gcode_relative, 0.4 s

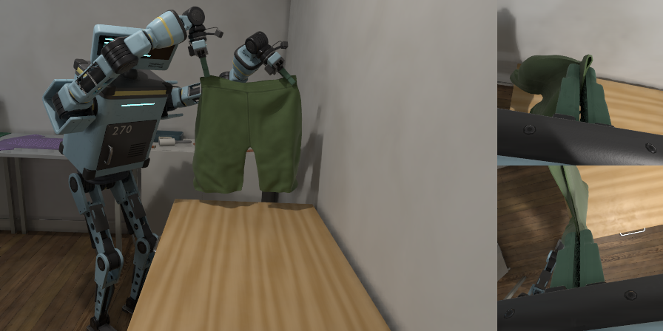R 470 76 1323, 23 15 -96, 64 -77 4, 3. L 723 295 1313, 69 26 -68, 55 -80 26, 4. Base. Camera 1476 -1036 1370, -55 79 -26, 81 59 6

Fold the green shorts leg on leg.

T1 G91 G1 X-0.5 Y1.4 Z-1.9 A0.0 B0.0 C0.0 S5.4
T2 G91 G1 X0.1 Y0.7 Z-1.0 A0.4 B0.2 C0.0 S5.1
